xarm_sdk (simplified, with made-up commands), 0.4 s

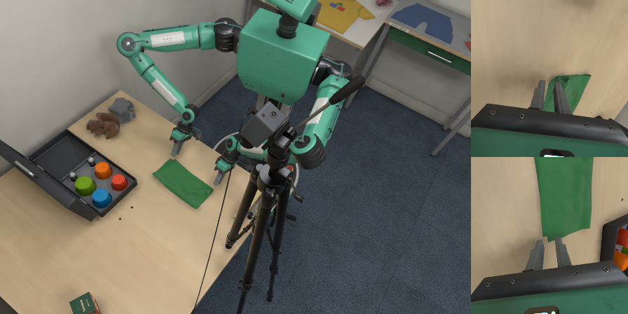R 457 -282 43, 49 -8 -87, 86 -13 49, 21. L 500 -41 38, 49 -12 -86, 85 -14 51, 16. Base. Camera 1292 260 1418, -56 -17 -81, -43 90 11
right.set_servo_cartesian([456.8, -282.2, 43.5, 150.4, 0.3, 81.3])
right.set_gripper_position(162)
left.set_servo_cartesian([500.2, -41.0, 38.2, 149.6, 1.8, 79.4])
left.set_gripper_position(123)
base.move(0.0, 0.0, 0.0)

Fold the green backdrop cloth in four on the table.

right.set_servo_cartesian([455.3, -284.1, 70.9, 158.2, 4.4, 92.1])
right.set_gripper_position(245)
left.set_servo_cartesian([483.3, -23.0, 91.0, 158.9, 2.0, 79.7])
